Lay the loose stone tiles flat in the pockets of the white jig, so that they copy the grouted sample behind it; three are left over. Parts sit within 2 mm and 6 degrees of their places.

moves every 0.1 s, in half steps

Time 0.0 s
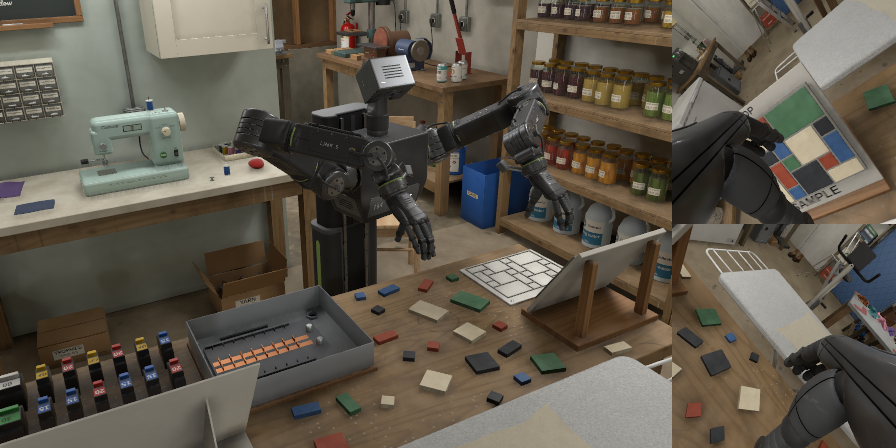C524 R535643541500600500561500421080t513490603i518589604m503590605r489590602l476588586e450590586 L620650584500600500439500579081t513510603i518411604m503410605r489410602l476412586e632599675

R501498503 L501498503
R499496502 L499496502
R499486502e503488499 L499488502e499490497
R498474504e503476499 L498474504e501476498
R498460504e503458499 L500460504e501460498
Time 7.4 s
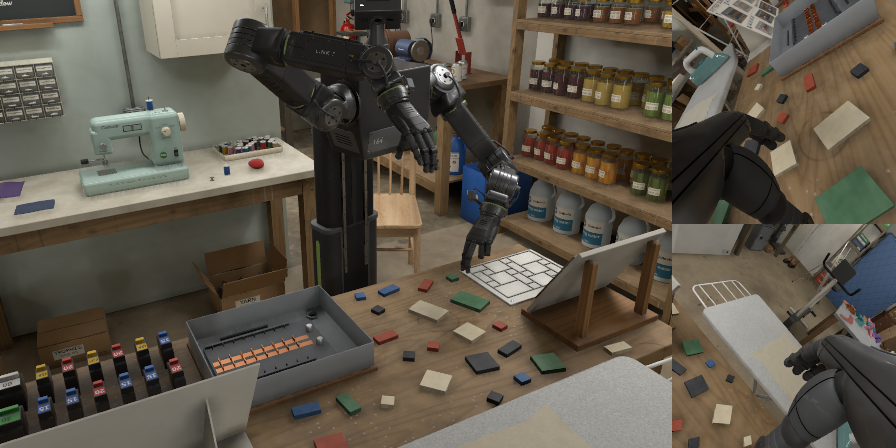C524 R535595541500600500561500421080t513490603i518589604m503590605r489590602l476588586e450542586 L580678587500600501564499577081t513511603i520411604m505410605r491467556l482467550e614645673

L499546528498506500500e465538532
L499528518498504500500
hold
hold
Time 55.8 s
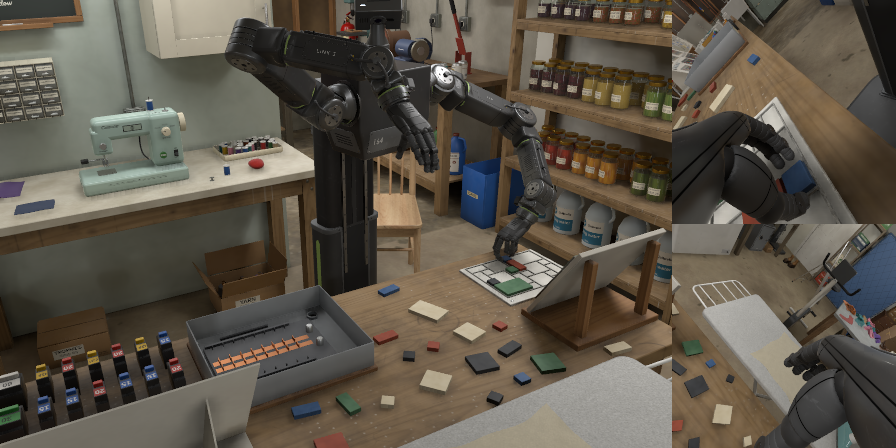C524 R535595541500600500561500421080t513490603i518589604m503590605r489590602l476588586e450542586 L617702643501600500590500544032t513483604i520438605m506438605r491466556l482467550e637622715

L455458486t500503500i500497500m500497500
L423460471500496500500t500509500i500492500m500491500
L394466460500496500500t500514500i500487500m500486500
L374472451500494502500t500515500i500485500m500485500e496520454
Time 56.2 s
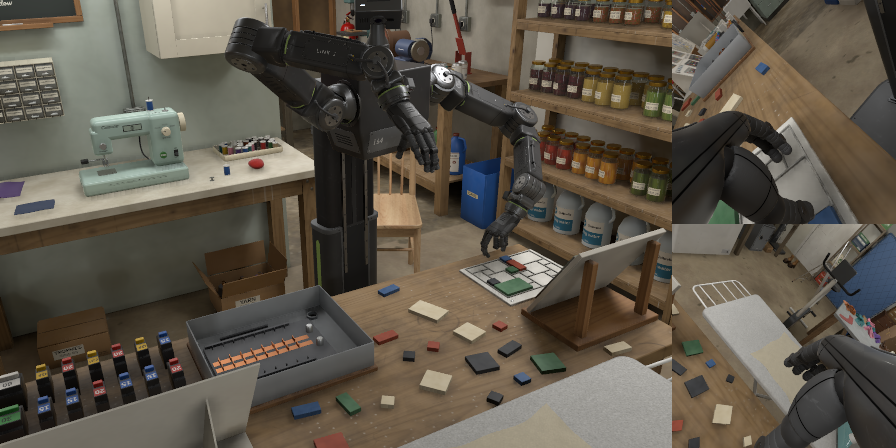C524 R535595541500600500561500421080t513490603i518589604m503590605r489590602l476588586e450542586 L605697638501600500589499545053t513493604i520428606m506427605r491466556l482467550e637622714

L364478448500494502500i500490500
L360484448498494502500
L358488448498494500500
L358492448498492500500
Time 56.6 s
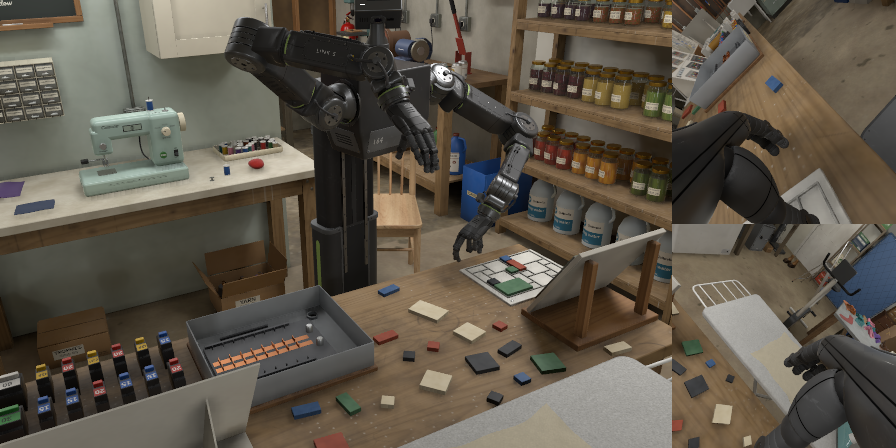C524 R535595541500600500561500421080t513490603i518589604m503590605r489590602l476588586e450542586 L583695630501600500588499548068t513501604i520421606m506420605r491466556l482467550e635627704

L358494448
L358496448498492500500
L358498448
L358502446498492502500
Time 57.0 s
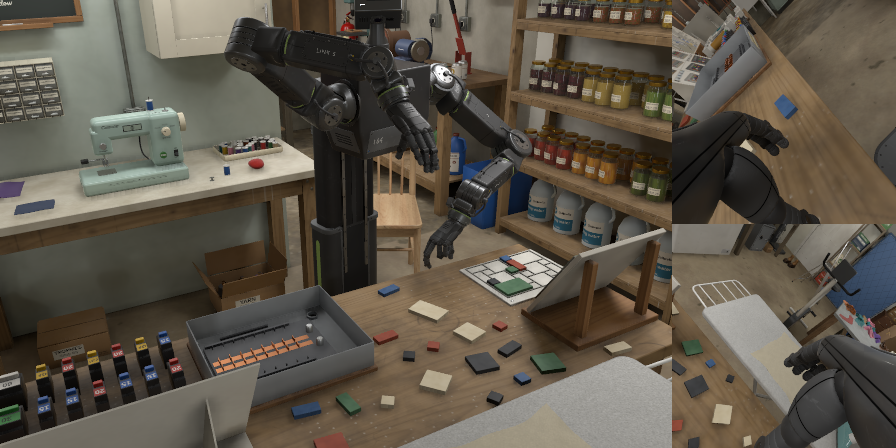C524 R535595541500600500561500421080t513490603i518589604m503590605r489590602l476588586e450542586 L561694621501600500586499551068t513501604i520421606m506420605r491466556l482467550e628637691

L360504446
L360508448498492500500
L364510450498494500500
L376516457498494500500
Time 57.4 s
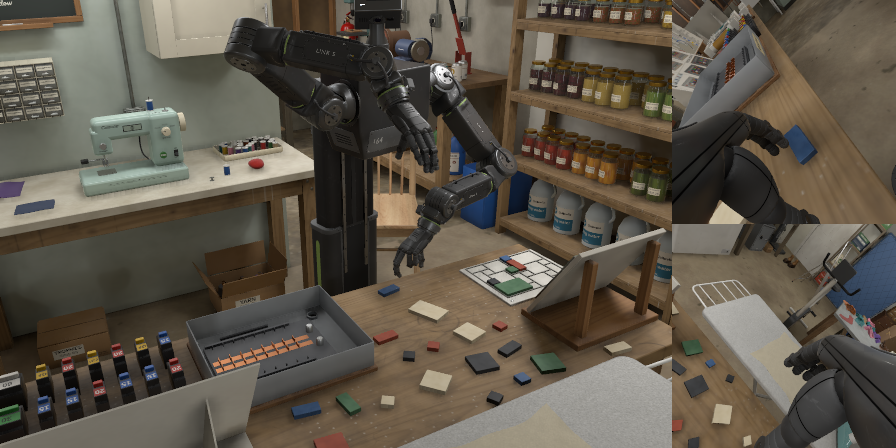C524 R535595541500600500561500421080t513490603i518589604m503590605r489590602l476588586e450542586 L540696612500600500584500555068t513501604i520421606m506420605r491466556l482467550e614647678

L396518464498494500500
L425520475
L453518484
L476514493
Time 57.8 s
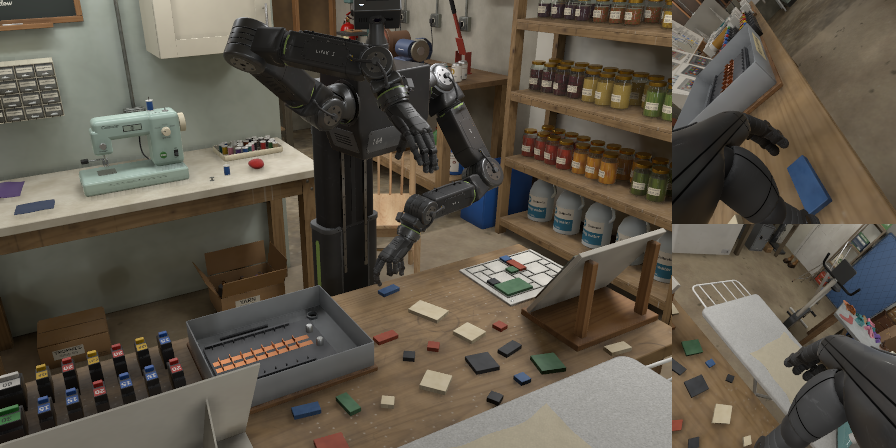C524 R535595541500600500561500421080t513490603i518589604m503590605r489590602l476588586e450542586 L528699608500600500583500556068t513501604i520421606m506420605r491466556l482467550e602651671

hold
hold
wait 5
L502500504
hold
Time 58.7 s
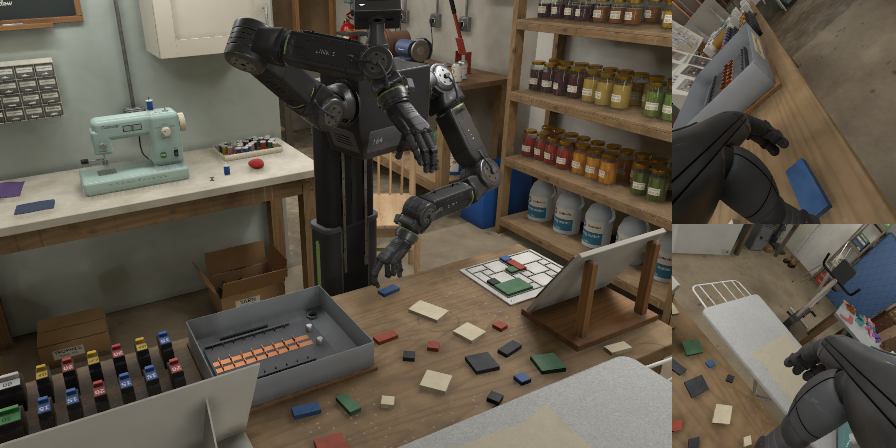C524 R535595541500600500561500421080t513490603i518589604m503590605r489590602l476588586e450542586 L527700607500600499583500556068t513501604i520421606m506420605r491466556l482467550e601652671

hold
hold
L502516498502498500500
L504532496
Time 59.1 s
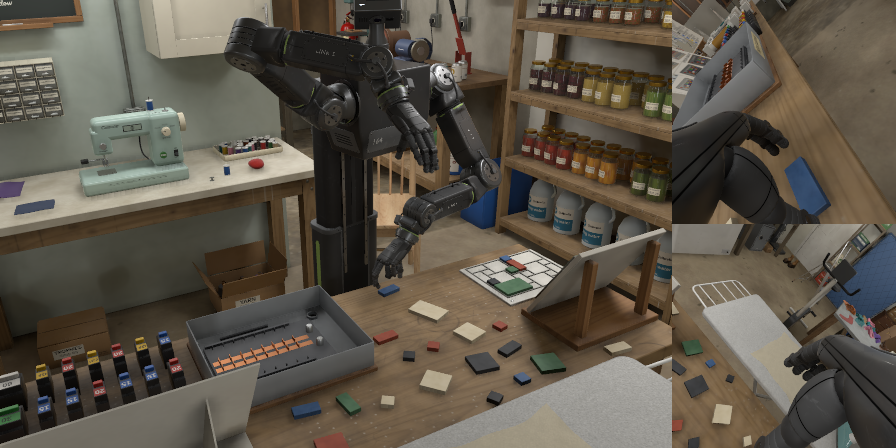C524 R535595541500600500561500421080t513490603i518589604m503590605r489590602l476588586e450542586 L527701607500600500582500557068t513501604i520421606m506420605r491466556l482467550e601652671

L502538496
L502534498500498500500t500496500i500502500m500503500
L500524502t500490500i500508500m500508500
L500514502t500494500i500511500m500511500
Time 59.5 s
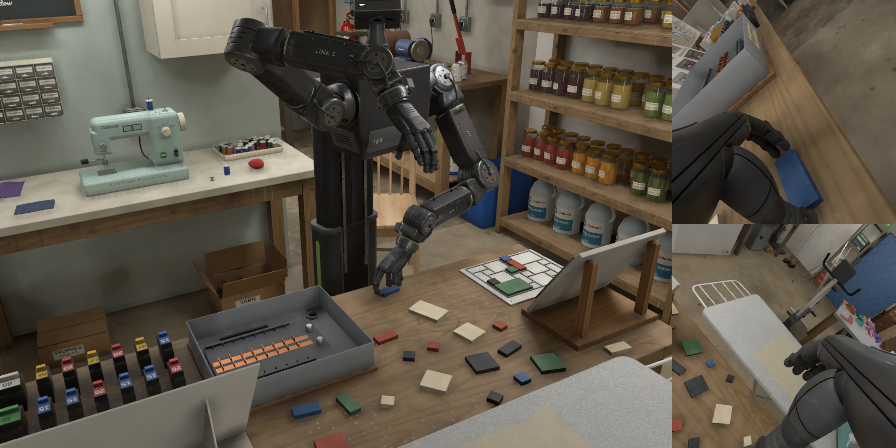C524 R535595541500600500561500421080t513490603i518589604m503590605r489590602l476588586e450542586 L528706607500600501582499557057t513495604i520426606m506425605r491466556l482467550e599653671

Lt500494500i500504500m500505500
Lt500499500i500499500m499500500
Lt500493500i500501500m500501500r500500499
Lt500488500i500505500m500505500r500500498l500500498
Lt500485499i499507500m500507499r500500497l501500498
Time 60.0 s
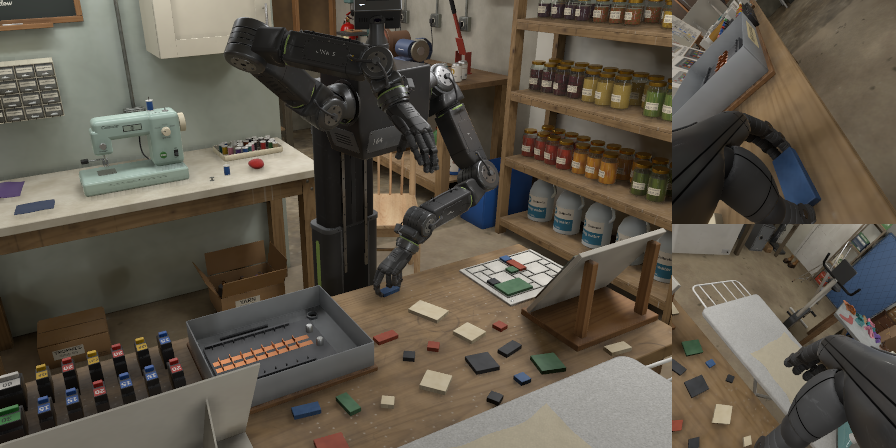C524 R535595541500600500561500421080t513490603i518589604m503590605r489590602l476588586e450542586 L528707607500600500582499558053t513493604i520428606m506428605r491466554l482467549e599653671

hold
L500498502t501485499i499507500m500508499r500500498l501500498
L500488502r500500498
L506478504500498500500r500500498l500500498
L522468505500490500500r500500498l500500498
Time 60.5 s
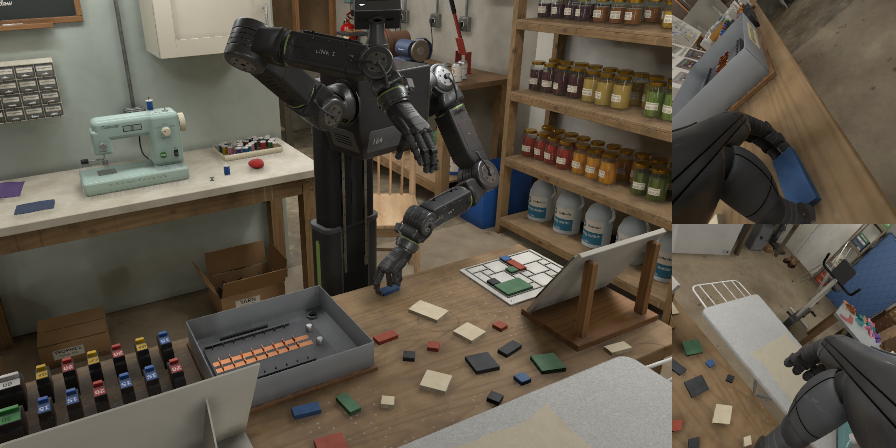C524 R535595541500600500561500421080t513490603i518589604m503590605r489590602l476588586e450542586 L528706607500600500582500558052t513493604i520428606m506428605r492467551l482467547e599653671

L544466506500480500500e535492521
L570466509502468498500r500500498l500500498
L593470510502460498500
L607474511502454498500
